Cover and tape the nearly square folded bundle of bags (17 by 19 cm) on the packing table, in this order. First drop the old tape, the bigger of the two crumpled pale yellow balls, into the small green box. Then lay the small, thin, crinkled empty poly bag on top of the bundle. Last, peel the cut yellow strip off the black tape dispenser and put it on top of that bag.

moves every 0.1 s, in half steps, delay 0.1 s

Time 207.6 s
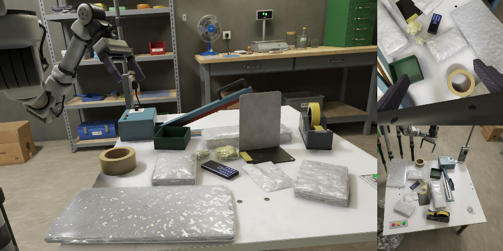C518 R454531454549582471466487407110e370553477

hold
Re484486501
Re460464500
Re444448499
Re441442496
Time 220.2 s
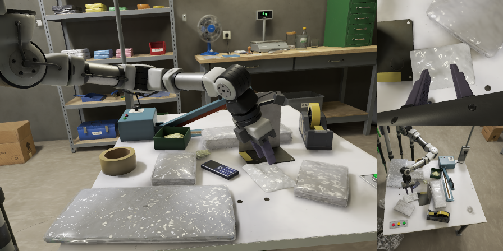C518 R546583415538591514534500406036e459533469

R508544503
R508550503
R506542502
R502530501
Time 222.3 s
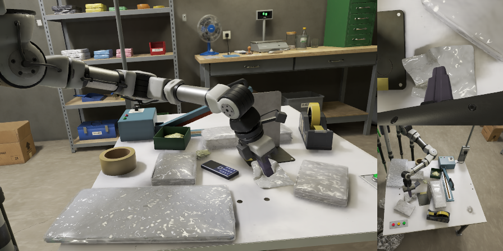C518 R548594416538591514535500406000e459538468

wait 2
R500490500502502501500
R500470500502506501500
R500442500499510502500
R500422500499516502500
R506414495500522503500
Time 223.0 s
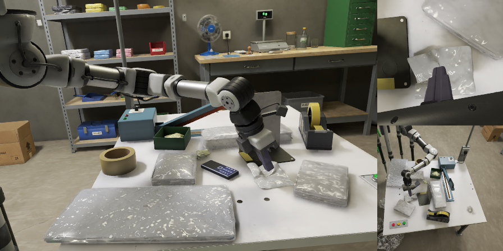C518 R548588416538592512531500405000e459535469

R517418490500526503500
R533436485500530503500
R545460479499532502500
R555482476500532500500
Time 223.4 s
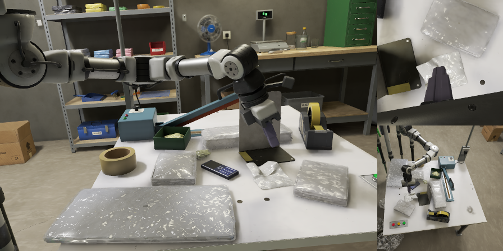C518 R552571414538592505513500401000e462525469

R561496475500534500500
R563504472498534499500
R562506473500532497500
R558506475501530496500
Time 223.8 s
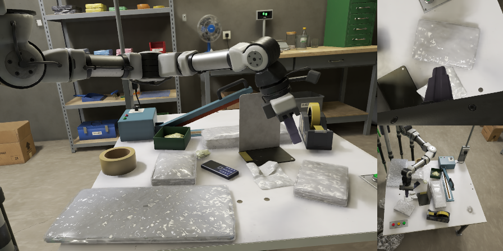C518 R564569408538592495487499401000e469523462

R551504478501528496500
R539502481500522497500
R525502489500514497500
R514500495
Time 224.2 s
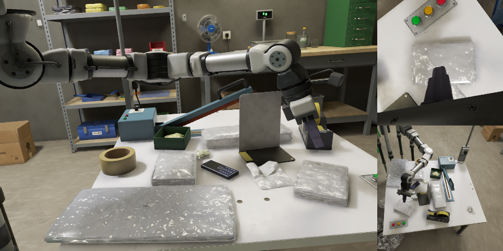C518 R575570404538592487468500405000e475523455

hold
hold
hold
hold
R495502504499496502540
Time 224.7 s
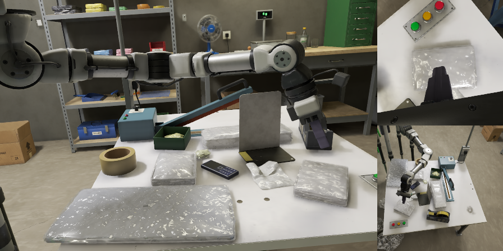C518 R577570403538591486465500406000e476523453

R487502508499490504540e492510507
R476504512499482504540e491508513
R469506515498474506540
R465508521500470507536
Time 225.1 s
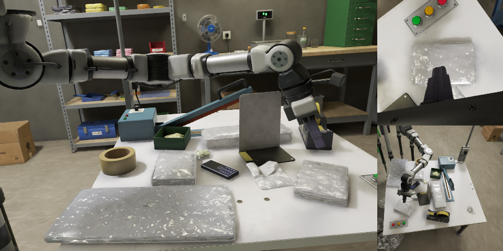C518 R574571404537592488472499404006e474524455

R462510522500468507500
R460514520500468507500
R460518520501466506500
R460520520501466506500
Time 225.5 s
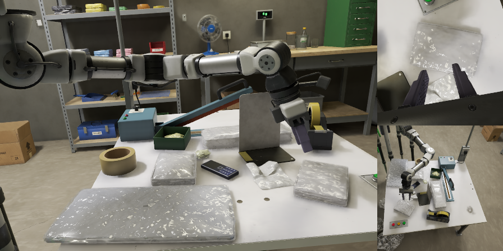C518 R566573409534594496496498400042e471525460

R460522520501468506500
R460526520500468503500
R460528520500466503500
R463528520500468503500
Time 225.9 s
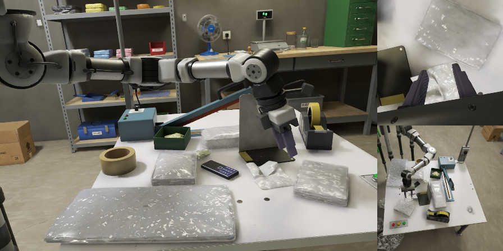C518 R557578413532595505521499402042e467527463

R467528518502472501500
R475522511502480501500
R484514508502488501500
R492508504
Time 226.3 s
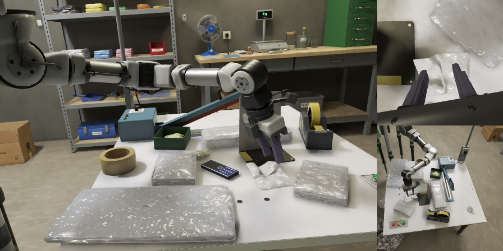C518 R550583417529595512540500408042e464530466

R497504500500498500500
hold
hold
R502512501
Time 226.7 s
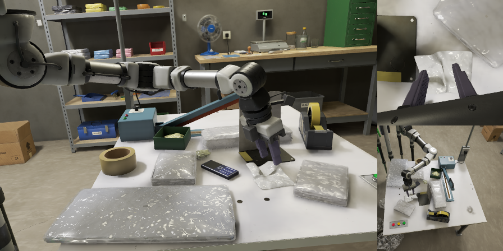C518 R549584417528595513543500410042e463531466

R503526502
R503540502
R504544501
R503536500
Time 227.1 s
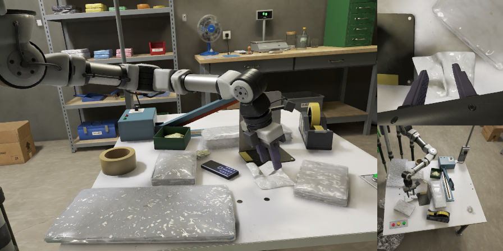C518 R550589418528595513543500410042e463533466

R502524501
R502512501
hold
R500506500499500502495
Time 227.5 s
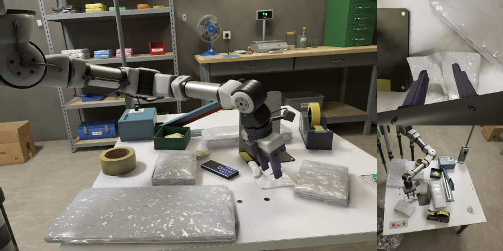C518 R550594418529595513543500410042e463535465

hold
hold
hold
R498504499500500500495
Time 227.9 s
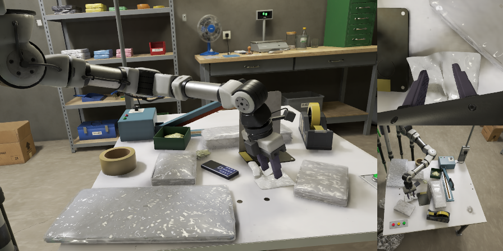C518 R550594418528595513543500410037e463535465

hold
R500504500500500500495
hold
R500504500499500502495
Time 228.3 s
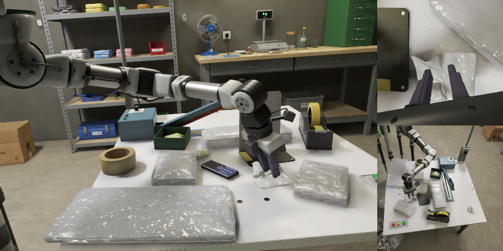C518 R550594418528595514543500410028e463535465

hold
R500504500500500500495
hold
R500504500500500500495
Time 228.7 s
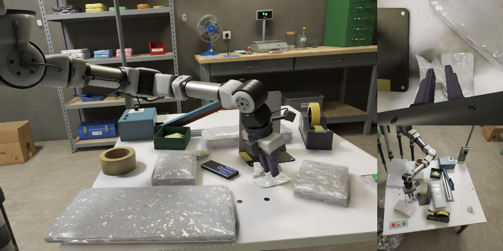C518 R550594418528595513543500410018e463535465

hold
R498504499500500500496
hold
R499504502499500502497
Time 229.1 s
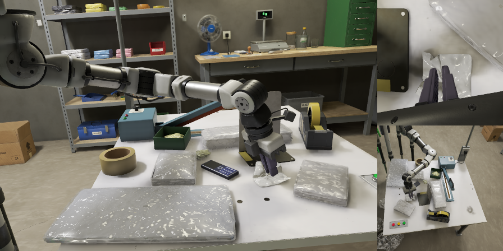C518 R550594418528595513543500410008e463535465

hold
R500504500500500500497
hold
hold
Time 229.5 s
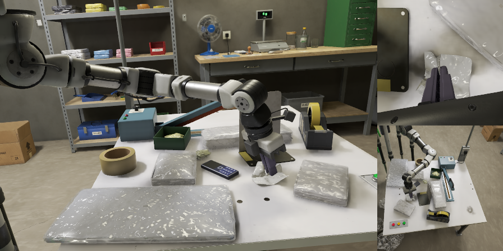C518 R550594418528595513543500409003e463535465

R500504500500500500505
hold
hold
hold
hold
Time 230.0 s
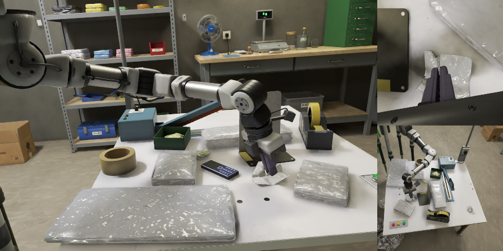C518 R550594418529595513542500409003e463535465

hold
R500490500499502502500
R500470500499506502500
R500442500500510500500
R501420498500516500500
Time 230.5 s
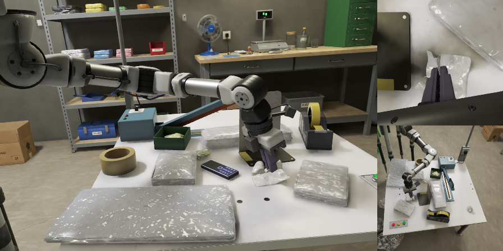C518 R550590418528595512540500408003e463534465

R508412493498522499500
R517418490500528497500
R532438484500530497500
R542462476500532497500
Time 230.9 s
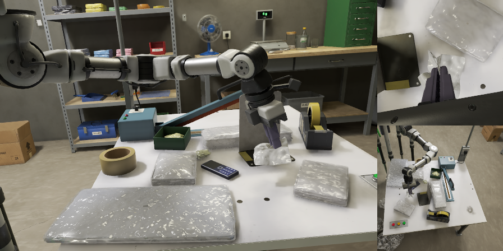C518 R553572416531595506523499403003e464525467

R550484472499534494500
R554496470500534493500
R557502470500534493500
R556504467500534493500
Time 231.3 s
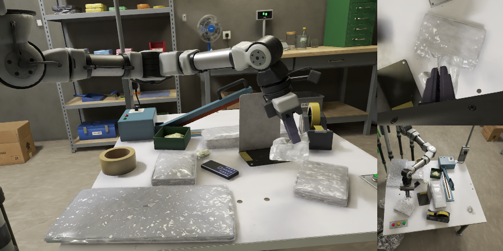C518 R564569410535594498498498400003e469522463

R553504472500530493500
R548504476502526491500
R534502480500520493500
R522502487501514496500
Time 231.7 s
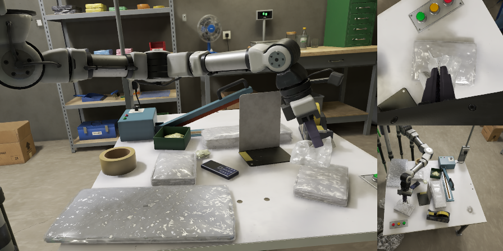C518 R575570404538592490476499403003e474522455

R512500494
hold
hold
hold
R499500502500502500500
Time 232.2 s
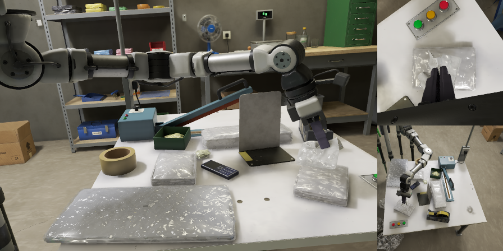C518 R577570403539591489472500404003e476522453

hold
R500500500500500500500
hold
hold
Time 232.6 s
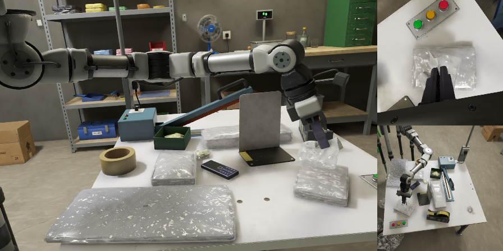C518 R577570403539591488472500404003e476523453

hold
hold
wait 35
R500516500
R502534501e498526496
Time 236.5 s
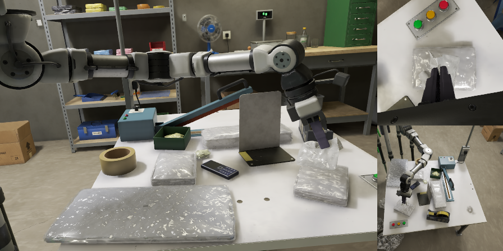C518 R577570403539591489472500404003e476523453

R505552504
R506560505
R510554507
R510546507
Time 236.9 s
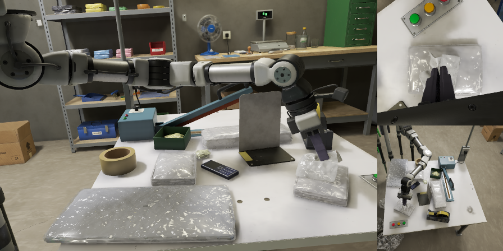C518 R578580404539591489472500404003e476528452

R508536506
R506528505500500500540
R505516504500500500540
R499508502500500500540
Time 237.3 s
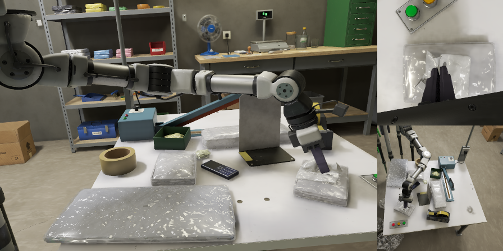C518 R580588405539591488472500404003e476532450

R499508502500500500540
R500508500500500500540
R500508500502500501527
R498508499
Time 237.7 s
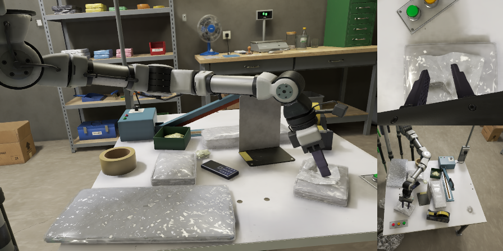C518 R580588405540591488472500404043e476532451

hold
hold
hold
hold
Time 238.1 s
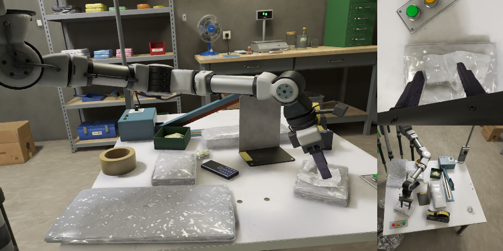C518 R580588405539591488472500404057e476532450

hold
R501498506502494501500
R503488512502486501500
R508472523504476501500
R511460533506470499505
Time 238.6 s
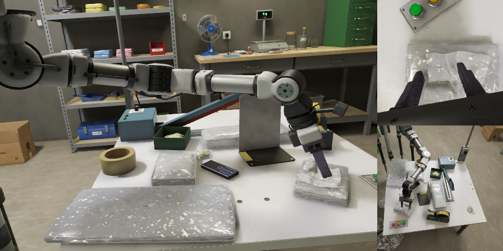C518 R580587407539592491476500403058e476531450

R513460539507466498500
R514464545507464498518
R514468548506462495500
R516472549505462494532
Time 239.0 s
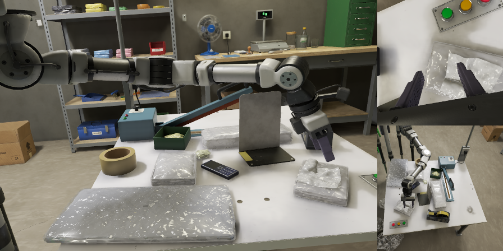C518 R583579415541591505501505400061e477525450

R518478553506464492500
R519482556506464492521
R519486559505464489500
R519488559507464488500
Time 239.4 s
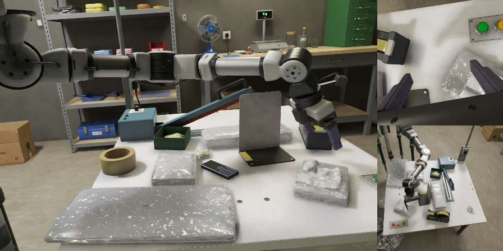C518 R586574426542588520529508405107e479522449

R519492561505466486500
R521494563505466486500
R521496563506466485500
R519496559506468482500
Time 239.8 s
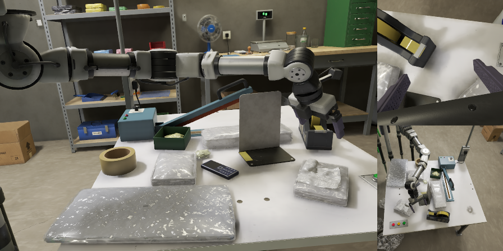C518 R590572440543583535554508416110e480521447

R519498556504470481500
R515502551505472484500
R511506535505478486500
R507508520503486490500
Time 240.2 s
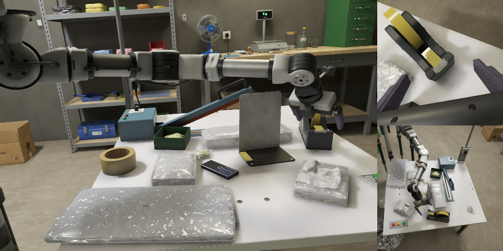C518 R594572452544576548572503431110e481521444

R503506510
hold
R500500500
hold
R500502503
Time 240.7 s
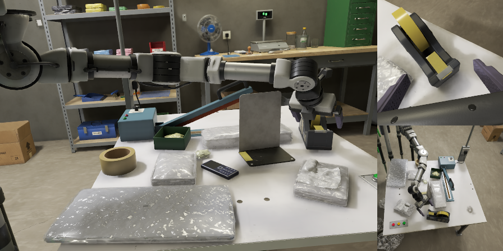C518 R595573455544573552576500435110e482522443

R502518507500494500500
R508536513500490500500
R513552517500490500500
R513556522500492500494
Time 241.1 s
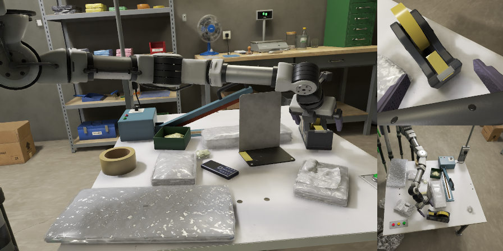C518 R596577456542573554579500438110e483524440

R507546518500492500500
R497530510500488500485
R486514502500484500500
R478504496500482500477
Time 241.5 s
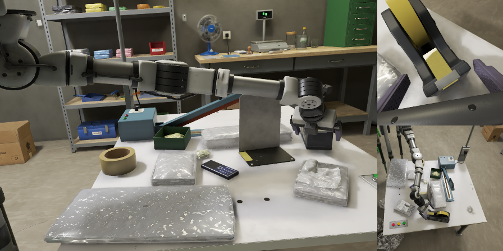C518 R597586460538573556583500444109e486528430

R474500495500480500500
R472500497500480500493
R477500498500482500500
R481500499500484500500
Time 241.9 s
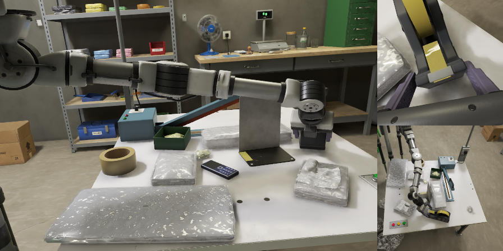C518 R592587459530573561590500457080e486528429

hold
hold
hold
R498484496
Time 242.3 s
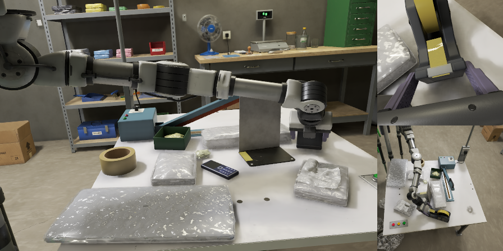C518 R590587458526573563593500463080e486528429

R499462492
R501432488
R502416491498500499465
R509426519489500495500
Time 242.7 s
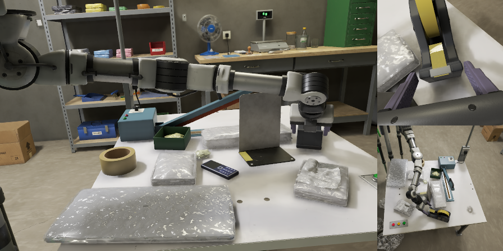C518 R590579457525573563593500463080e486525431

R516450549480500493460
R515484551482500494460
R512510531489500495472
R507516515495500496500
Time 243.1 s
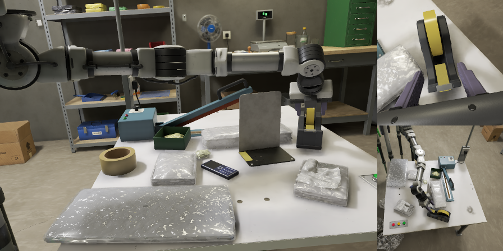C518 R592568464529578555593492463052e485518436

hold
hold
R500498500
hold
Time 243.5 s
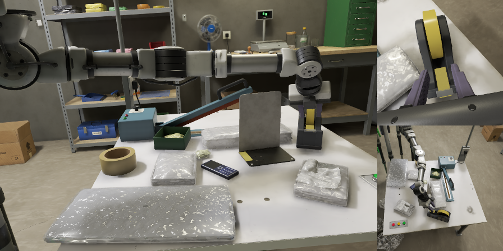C518 R593570466530579553593490464038e485519436

hold
hold
R500514500
R500530503
R500542503498498499500
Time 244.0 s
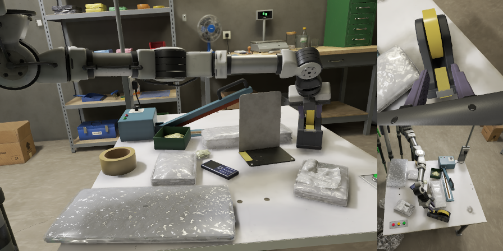C518 R593572466530579553593490463038e485520435

R502544501
R503538500
R503528500
R501514498
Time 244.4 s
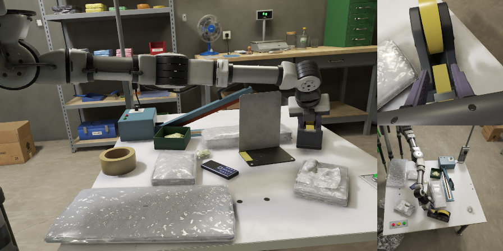C518 R593580466530579553593489465038e486523432

hold
R499500502
R499500502502500501496
hold
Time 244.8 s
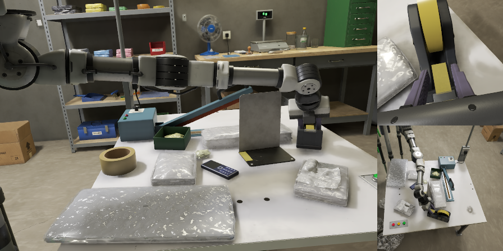C518 R593581466530579553593489464038e486524431

R501500498
hold
R500500500
R500500500500500500496
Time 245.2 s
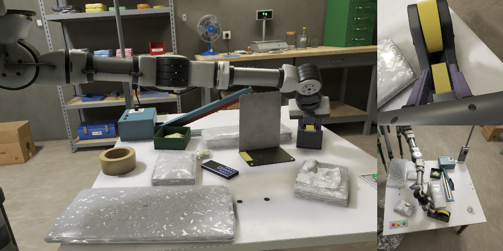C518 R593581466529579554593490464034e487524430

hold
R500500500500500500496
hold
R500500500500500500496
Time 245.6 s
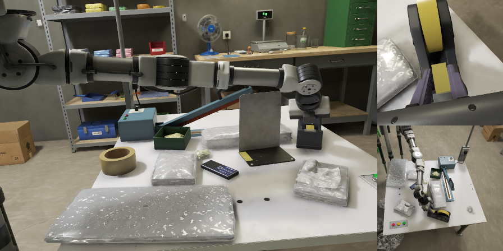C518 R593581466529579554593490464026e487524430

hold
R500500500499500502496
hold
hold
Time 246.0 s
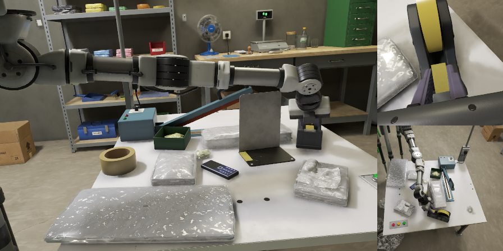C518 R593581466529579553593490464024e487524430

hold
hold
R502490501505500496500
R502478501508502496500
R499466492506512502500
